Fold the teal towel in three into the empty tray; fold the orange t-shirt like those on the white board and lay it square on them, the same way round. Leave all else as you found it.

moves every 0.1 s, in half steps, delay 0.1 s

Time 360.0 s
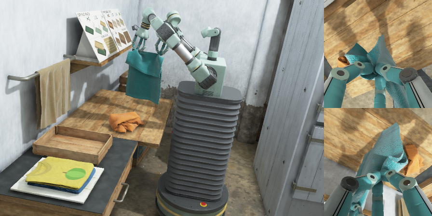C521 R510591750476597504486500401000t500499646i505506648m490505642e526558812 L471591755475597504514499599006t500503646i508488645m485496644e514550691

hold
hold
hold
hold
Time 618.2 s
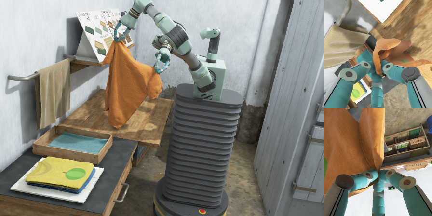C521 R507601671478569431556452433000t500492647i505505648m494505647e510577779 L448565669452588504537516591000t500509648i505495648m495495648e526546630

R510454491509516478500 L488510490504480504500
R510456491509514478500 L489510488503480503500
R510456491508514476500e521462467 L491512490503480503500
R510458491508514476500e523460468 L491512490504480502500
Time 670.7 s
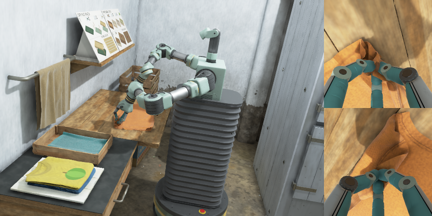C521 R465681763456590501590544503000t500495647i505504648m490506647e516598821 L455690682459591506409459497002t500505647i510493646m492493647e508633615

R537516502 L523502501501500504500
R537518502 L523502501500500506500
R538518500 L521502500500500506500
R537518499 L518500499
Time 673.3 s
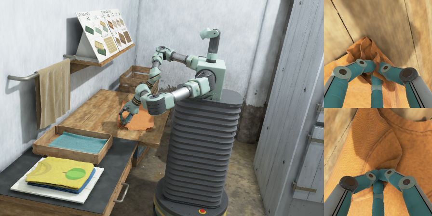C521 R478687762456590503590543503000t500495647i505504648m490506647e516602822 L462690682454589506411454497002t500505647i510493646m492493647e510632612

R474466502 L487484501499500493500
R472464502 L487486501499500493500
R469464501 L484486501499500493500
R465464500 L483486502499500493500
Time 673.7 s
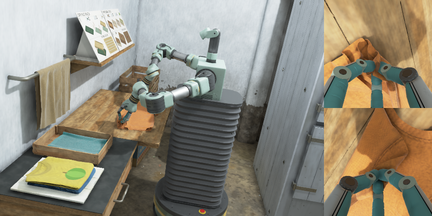C521 R473680762456590503590544503000t500495647i505504648m490506647e516597822 L459688682459591506409459498002t500505647i510493646m492493647e509629613

R462462500 L480488502498500491500
R460462501501500501500 L479488500498500491500
R457462501 L476488500499500490500
R455462501500500503500 L477490502499500490500
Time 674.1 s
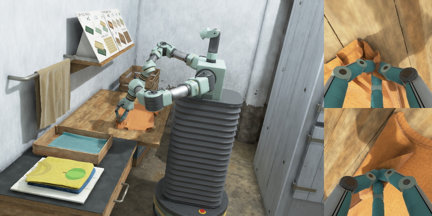C521 R465674762456590503590544503000t500495647i505504648m490506647e516593820 L456686682464593505407464498002t500505647i510493646m492493647e506627616

R449462501500500503500 L476492503499500490500
R448466502501500504500 L474496502498500491500
R446474503501500504500 L474498502498500491500
R446482503500500506500 L474502502499500490500
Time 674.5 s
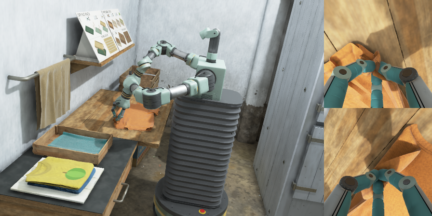C521 R457669762455589503589545503000t500495647i505504648m490506647e516591818 L451686682469595505405469498002t500505647i510493646m492493647e504626618

R445494502500500506500 L476504500499500490500
R443502500501500507500e484514474 L474504502499500490500
R442510502502500509500 L476506503498500491500
R442514502501500510500 L474506502498498491500
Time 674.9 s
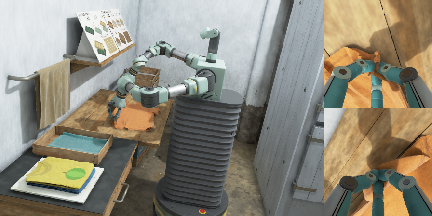C521 R446667763453588504588547503000t500495647i505504648m490506647e514593815 L447687682475597504403475499002t500505647i510493646m492493647e502626622

R446518503501500510500 L477506502498500491500
R448520502500500508500 L477504502499500490500
R450520502501500507500 L479506503500500492500
R453524502501500507500 L479506500499500493500
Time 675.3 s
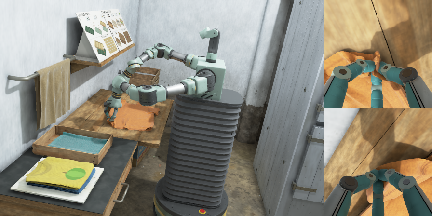C521 R434671763447585504585552503000t500495647i505504648m490506647e510599810 L442689683482598503402482499002t500505647i510493646m492493647e498626628

R457526501 L479506500499500493500
R460528504500500506500 L480506499498500491500
R462526503500500506500 L483506502499500493500
R464526503500500506500 L483504502499500493500
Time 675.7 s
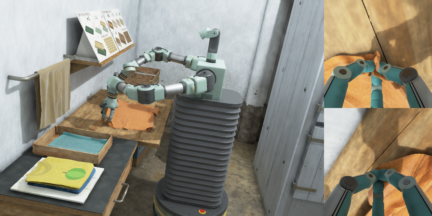C521 R427675763445584505584555504000t500495647i505504648m490506647e508603806 L438690683486599502401486499002t500505647i510493646m492493647e496626632

R467524500501500504500 L484504504499500493500
R470522500501500504500 L484502501499500493500
R473520503 L487502501497500494500
R477516502500500503500 L487502501499500496500
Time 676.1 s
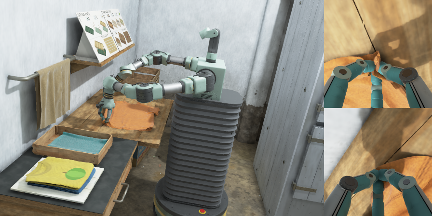C521 R419681763443582505582557504000t500495647i505504648m490506647e506610801 L434692683492600501400492499002t500505647i510493646m492493647e494625638

R480514502500500503500 L491502502499500496500
R484512501 L493502501
R490508501
L499498501
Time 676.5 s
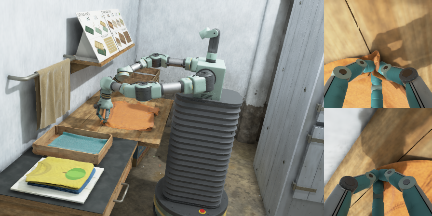C521 R415684763442581505582558504000t500495647i505504648m490506647e505614797 L432693683494600501400494499002t500505647i510493646m492493647e493625641

L501496501500500500500
hold
hold
hold
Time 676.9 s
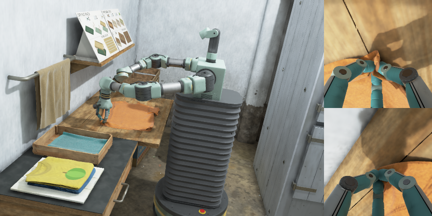C521 R415685763442581505581558504000t500495647i505504648m490506647e505614797 L432693683495600501400495499002t500505647i510493646m492493647e493625641

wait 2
R508492500
R514488501
R518486502 L504498502500500503500
R521486502499500499500 L506496500
R523484501 L506496500501500504500
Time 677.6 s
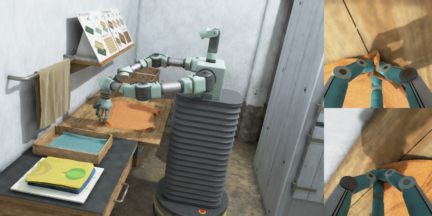C521 R416683763442581505581558504000t500495647i505504648m490506647e506612800 L432693683494600501400494499002t500505647i510493646m492493647e493625641

R526480498 L506494500501500504500
R528480501501500499500 L507496502500500506500
R531480501500500497500 L508494500500500506500
R534480502 L508494500501500507500
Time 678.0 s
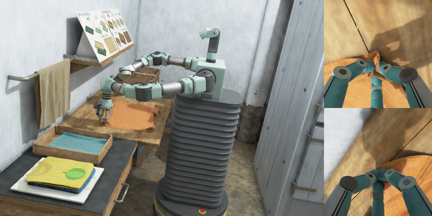C521 R420681763443582505582557504000t500495647i505504648m490506647e507609802 L432693683492600501400492499002t500505647i510493646m492493647e493626639

R535478500 L508494500501500507500
R538476500500500497500 L511494501501500510500
R541474500499500496500 L514492501501500510500
R542472502500500494500 L518490499502500511500
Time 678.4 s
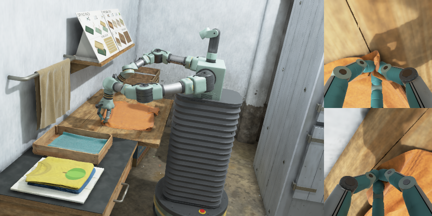C521 R426678763444582505583556504000t500495647i505504648m490506647e508605806 L433692683487599502401487499002t500505647i510493646m492493647e495626636

R545476502499500493500e509472516 L521488500502500511500
R544478501 L524488500502500511500
R545484502499500496500 L524488500502500511500
R544490501499500496500 L524488500501500513500
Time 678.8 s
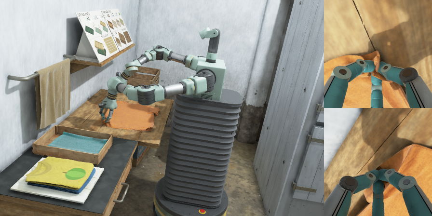C521 R434673763447584504585553504000t500495647i505504648m490506647e511599811 L437690683479598503402479499002t500505647i510493646m492493647e498627629

R544498501499500493500 L523490501501500513500
R544502501 L523490501501500513500
R544504501500500494500 L523492501502500511500
R541504500500500494500 L523494501502500511500
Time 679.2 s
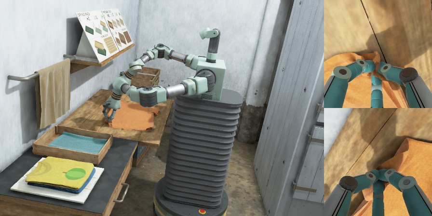C521 R442673763449586504586550503000t500495647i505504648m490506647e512597814 L440689682471596504404471498002t500505647i510493646m492493647e501627624

R538506500 L523496501502500511500
R537508502499500496500 L521496500501500510500
R534510502499500496500 L520496501501500510500
R533512500 L518498499502500509500
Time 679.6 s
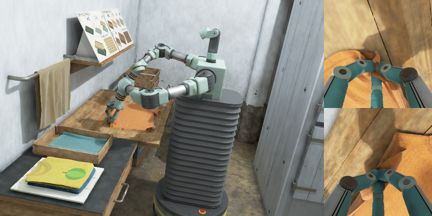C521 R448675763452588504588548503000t500495647i505504648m490506647e513597816 L444688683465593505406465498002t500505647i510493646m492493647e503628620

R530516500 L518500499501500507500
R528518501500500497500 L517500501501500507500
R525518501 L516500499500500508500
R523516501 L514500501
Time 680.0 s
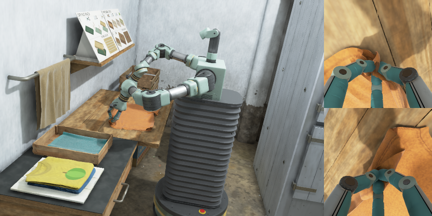C521 R453678763453588503588546503000t500495647i505504648m490506647e514598817 L446689682460592506408460498002t500505647i510493646m492493647e505630618

R520516501499500499500 L513502499500500506500
R517514501 L511502501501500504500
R515512502 L510502499501500504500
R511506501 L507498502
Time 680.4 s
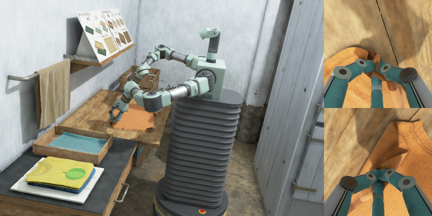C521 R456681763454589503589546503000t500495647i505504648m490506647e514600818 L448690682457590506410457498002t500505647i510493646m492493647e506631616

R506502500 L504496502500500503500
hold
hold
hold
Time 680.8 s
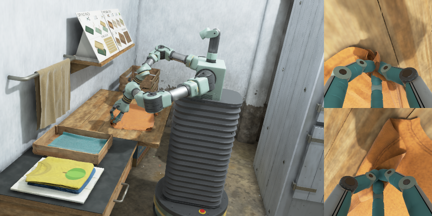C521 R457682763454589503589546503000t500495647i505504648m490506647e514601818 L448690682456590506410456498002t500505647i510493646m492493647e507631616

R507502502 L506498500
R511506501 L508500500
R518512502500500497500 L511502501500500503500
R521514500 L511502501
R523518501 L514504501500500503500
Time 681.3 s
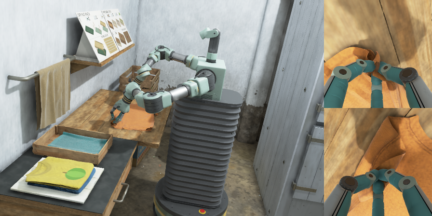C521 R459683763455589503589545503000t500495647i505504648m490506647e514601819 L449690682456589506410456498002t500505647i510493646m492493647e507631616

R524520500e497512497 L514504501500500503500
R524520502e499508499 L516504499500500503500
R523518501499500499500e499510499 L514502501501500504500
R520514501e499514499 L513502499
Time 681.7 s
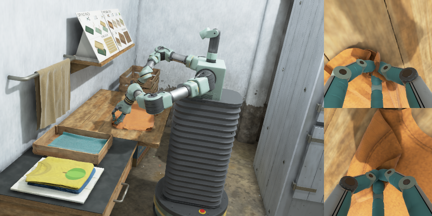C521 R462687763456589503590544503000t500495647i505504648m490506647e514603819 L451691682454589506411454498002t500505647i510493646m492493647e508632615

R517512501500500497500 L511502501
R513506502
R507502502
hold
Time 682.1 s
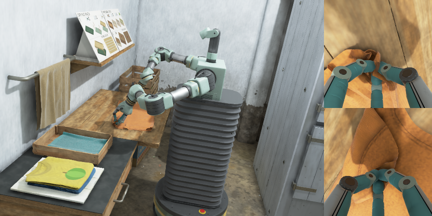C521 R465690763457590503590543503000t500495647i505504648m490506647e514604819 L453692682453588507412453497002t500505647i510493646m492493647e509633614

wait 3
Rt500525482i471482473m530482475 Lt500476483i472518477m529520474
R504498502t500508492i487492487m515491488 L504496502t500493492i486510489m514511487
R506498500t500486498i509505497m495503497 Lt500514499i506498498m493499497
R507498502t500477500i519511500m485508500 L507496502t500519500i515492501m483492500
R508496500t500477501i521513501m483510502 L507496502499500499500t500523501i517490502m481490501
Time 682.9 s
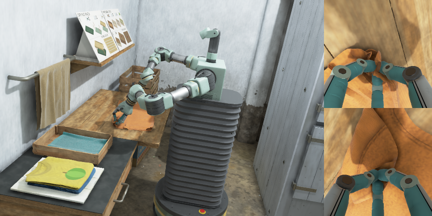C521 R466690763457590503590543503006t500489645i509505644m489506644e514604819 L453692682453588507412453497008t500512645i511494644m490494644e509633614

R508496500499500499500t500487501i515508502 L508496500t500514501i512493502m487493502
R508496500i505503501m495503501 L508496500t500505501i505497501m495497501
R507496502 L508498500500500497500i501499500
R510496502i499500500m501500500 L508498500t500499500m501500500
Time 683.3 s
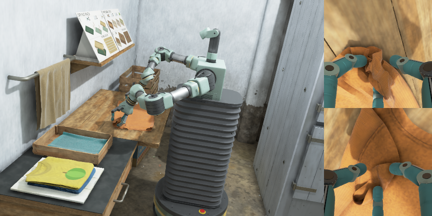C521 R467690763457590503590543503043t500471647i526515647m474515647e514604820 L454692682454588506411454498042t500529647i525486646m474485647e509633614

R510496502 L510496502
R510496502500500497500t500501500 L510494502499500499500i500500501
R510496502 L511494501500500497500
R511494501500500497500 L511494501499500496500
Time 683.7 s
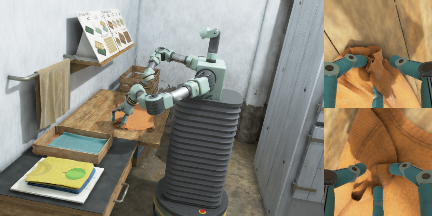C521 R468690763458591503591542503042t500471647i525515647m475515647e515604820 L456692682455589506411455498041t500529647i525486647m475485647e509632614

R511494501500500497500 L511494501499500493500
R511492501499500496500 L513494502499500493500
R511492501499500496500 L513492502499500493500
R514492501499500496500 L515490502499500493500
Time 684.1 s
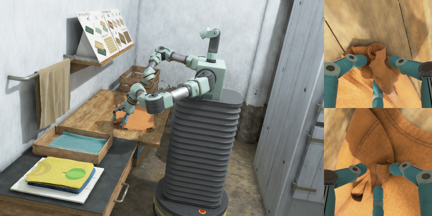C521 R470689763460592502592540503042t500472647i525515647m475515647e515603821 L458691682459591506409459498041t500529646i525486647m475485647e509631614

R516490499499500496500 L515488502499500493500
R517488501500500494500 L517486501499500490500
R517482501499500493500 L520482501498500489500
R521474502499500490500 L523472501498500486500
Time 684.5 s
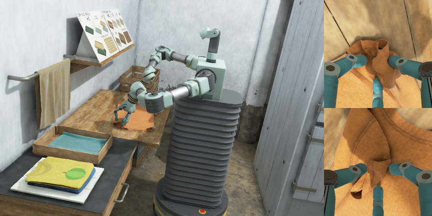C521 R472688763462593502593537503042t500472647i525515647m475515647e515602821 L460690682463593505407463498041t500529646i525486647m475485647e508630614

R522464504499500487500 L525462501496500484500
R527458503501500486500 L527452503498500483500
R528454504499500484500 L530450503498500483500
R532460503498500486500 L534456502498500483500
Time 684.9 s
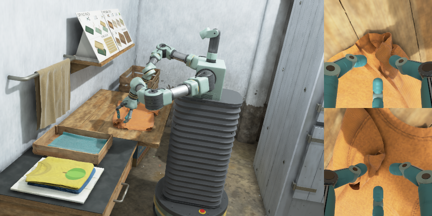C521 R476683763469595502595531502042t500472647i525515647m475515647e516598822 L464684682471596504404471498041t500529646i525486647m475485647e507626614

R534466504499502487500 L537462502496500484500
R537474504499502487500 L540470502498500486500
R539474505499500487500 L541472503498500486500
R542476505499500487500 L545474502498500486500
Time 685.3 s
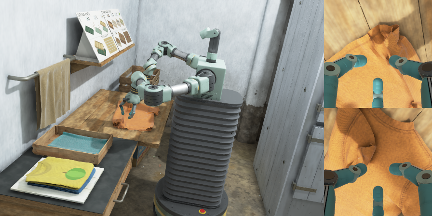C521 R482676764478598501598522502042t500472647i525515647m475515647e519592825 L471677682482598503402482499041t500529646i525486647m475485647e506620615

R544478503501500489500 L548474502498500486500
R545482505501500489500 L551478502499500487500
R545482505501500489500 L551480502498500489500
R548486505499500487500 L554482502498500489500
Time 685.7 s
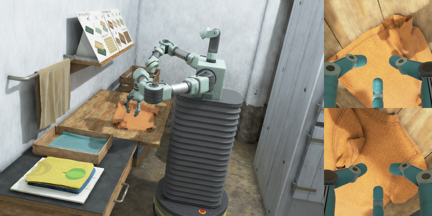C521 R489673764485599501599515502042t500472647i525515647m475515647e520590826 L479674683489599502401489499041t500529646i525486647m475485647e506618614

R549486504499500487500e508488506 L555484504498500489500
R551490505501500489500 L555488504499500487500
R548490505499500490500 L552490504498500489500
R534494504 L537492502
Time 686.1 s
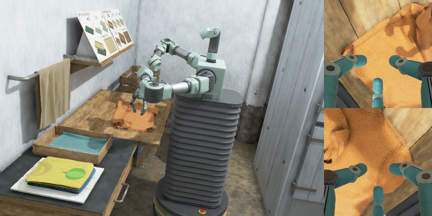C521 R499671765493600501600507502042t500472647i525515647m475515647e523588828 L490671683497600500400497499041t500529646i525486647m475485647e505617614

hold
hold
L503498500
hold
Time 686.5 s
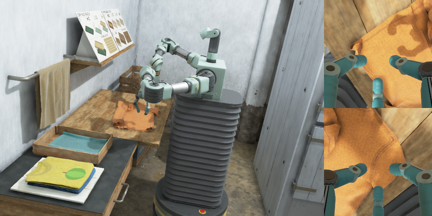C521 R502670765495600500600505502042t500472647i525515647m475515647e523588829 L493670683499600500400499499041t500529646i525486647m475485647e505617615

R504500499 Li498501499m501501500
R513502499 L511502501t500496499i494503498m505503498
R523506498501500501500 L521506500t500498500i498501500m502501500
R533510500 L533510500t500497499i495503498m504503498
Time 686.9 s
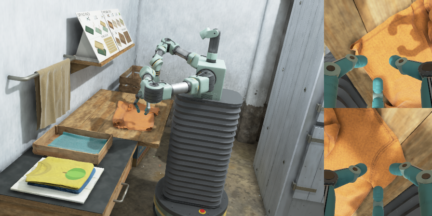C521 R502671765495600500600505502042t500472647i525515647m475515647e523588829 L493671683500600500400500499038t500528646i523487646m477486646e505617614

R540512499501500504500 L538512497501500501500t500500501i502499501m499500501
R543516499 L541516498
R544520498501500504500 L544522498m498499501
R544526498500500503500 L544526498
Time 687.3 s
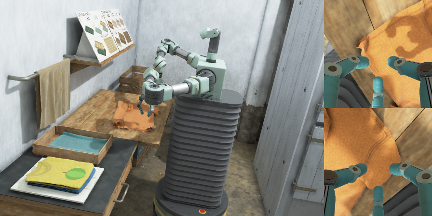C521 R508673765493600501600507502042t500472647i525515647m475515647e523590829 L499673683499600500400499499035t500526647i522487646m478487646e507619613

R544530498501500504500 L541530498500500503500
R540534499500500506500 L537532499
R536534497 L531534499
R528536498501500504500 L526536498
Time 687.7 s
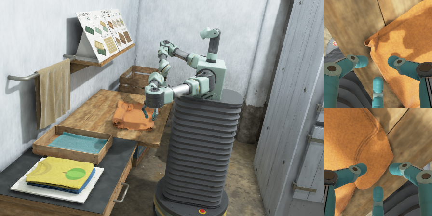C521 R516679764490599502599510502042t500472647i525515647m475515647e521595828 L507680682498600500400498499037t500526647i523487647m477487647e508625612

R524538500501500504500 L523538498501500501500
R518540499 L517540498500500503500
R516540499500500503500e490532495 L513540499
R513538499e491530490 L510538499
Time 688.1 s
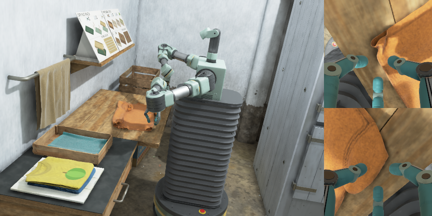C521 R520686764488599502599512502042t500472647i525515647m475515647e519600827 L510686682497600501400497499037t500526647i523487647m477487647e510629612

R510536499500500503500e492528494 L508536500
R507532499e495528494 L506532500e504514499
R506526500 L503526500501500501500
R503514500 L503514500
